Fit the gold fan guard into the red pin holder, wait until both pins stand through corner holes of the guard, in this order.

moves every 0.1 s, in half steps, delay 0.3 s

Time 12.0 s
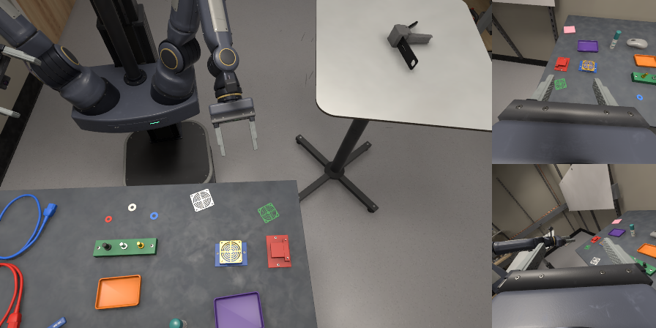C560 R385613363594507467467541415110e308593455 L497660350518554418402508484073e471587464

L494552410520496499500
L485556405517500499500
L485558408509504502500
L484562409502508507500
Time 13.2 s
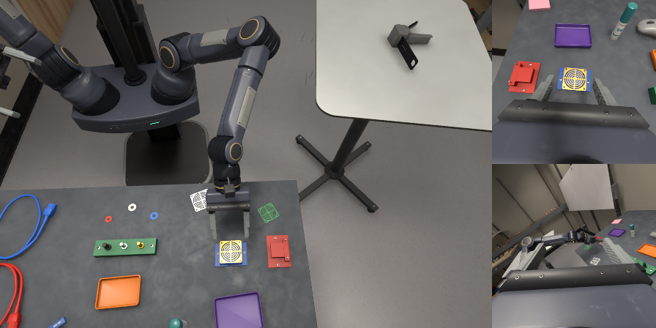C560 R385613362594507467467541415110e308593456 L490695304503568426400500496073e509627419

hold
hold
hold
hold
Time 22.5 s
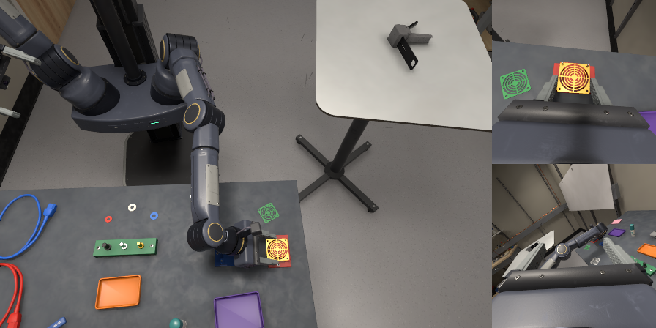C560 R385613363594507467467541415110e308593456 L520707300574567502503500400061e472659377

L499488502
L497476503
L493456502
L487440502
L475428502
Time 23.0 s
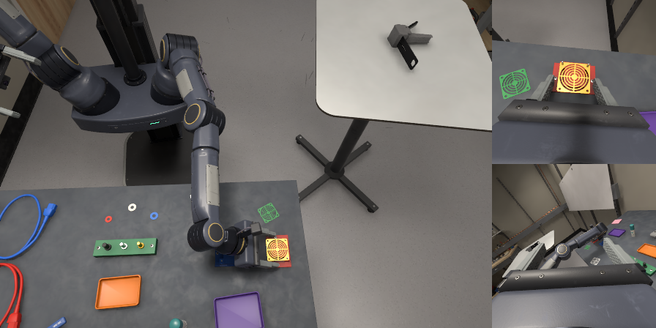C560 R385613362594507467467541415110e308593456 L520707300574567502503500400074e472659377

L465422501
L457424500
L456434502
L461450503
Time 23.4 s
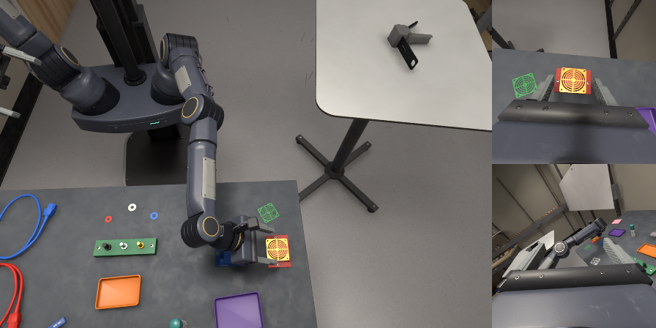C560 R385613362594507467467541415110e308593456 L517696300574567502503500400074e471653378

L470464501
L482480503
L493492502
hold
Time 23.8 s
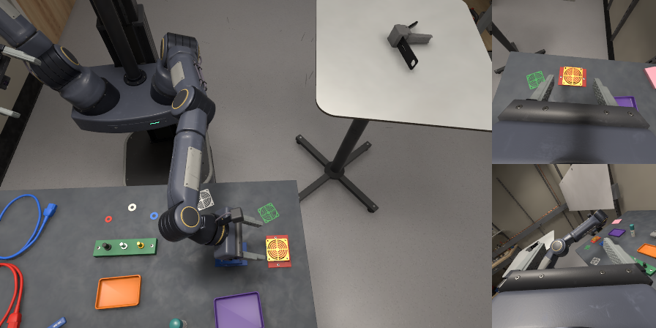C560 R385613362594507467467541415110e308593456 L509683300574567501502500400074e466647378

hold
hold
hold
hold
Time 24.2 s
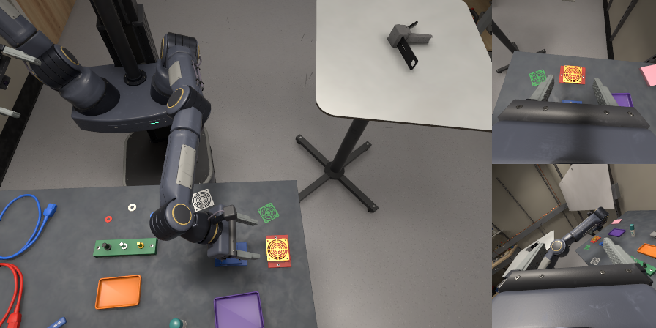C560 R385613362594507467467541415110e308593456 L506680300574567502503500400074e463646377

hold
hold
hold
hold
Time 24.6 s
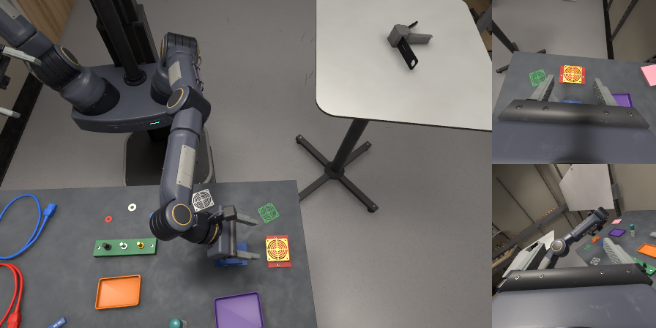C560 R385613362594507467467541415110e308593456 L506680300574567502503500400074e463646377

hold
hold
hold
hold
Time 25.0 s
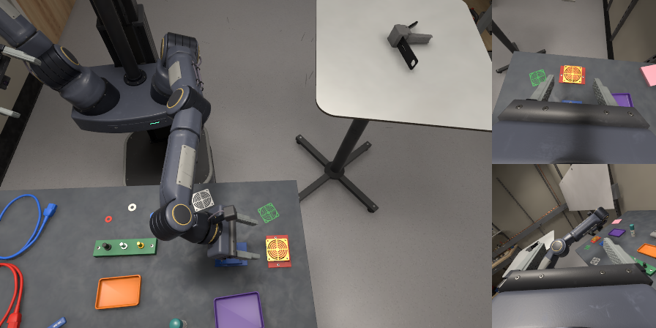C560 R385613362594507467467541415110e308593456 L506680300574567502503500400074e463646377

hold
hold
hold
hold
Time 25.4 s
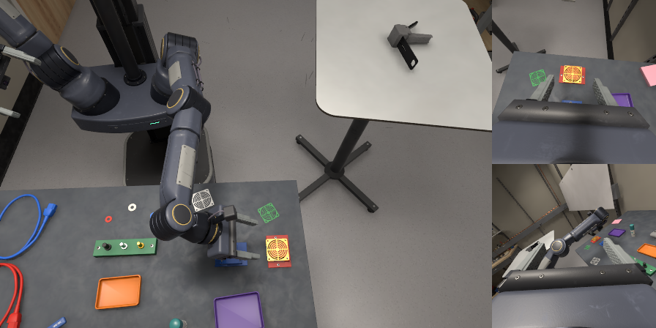C560 R385613362594507467467541415110e308593456 L506680300574567502503500400074e463646377

done
